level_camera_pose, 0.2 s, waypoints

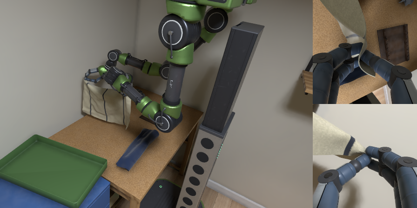R -364 620 1213, -87 44 -22, -43 -90 -11, 0, tips 0 0 143, 12 9 146, -12 10 147. L -103 617 1093, 1 87 48, 69 -36 63, 0, tips 0 1 144, 12 -9 145, -12 -6 148. Base. Camera 939, 7 52 85, 99 -13 0
R409655553413544478457410489000t500500500i500500500m500500500 L474654523501587548569464563000t500500500i500500500m500500500 B500500500

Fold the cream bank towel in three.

Rt500518489i500484492m500481491 Lt500480488i500513494m500520489
